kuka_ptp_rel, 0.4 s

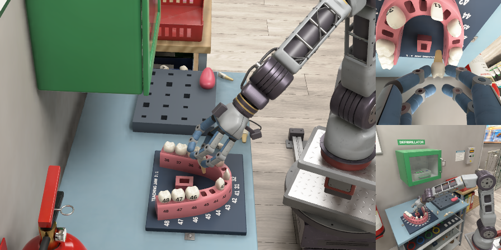R joints 21 8 108 -37 30 -30, 854 -286 143, 45 -49 -75, 80 60 8, 20, tips 18 -18 147, 18 18 147, -18 13 145, -18 -13 145. Torso joints 166. Base. Camera 1925 143 1100, -73 -32 -60, -41 91 3

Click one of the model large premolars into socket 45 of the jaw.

PTP_REL {A1 -3.02, A2 2.07, A3 3.26, A4 -19.80, A5 -8.30, A6 13.34}
GRIP(5.8)
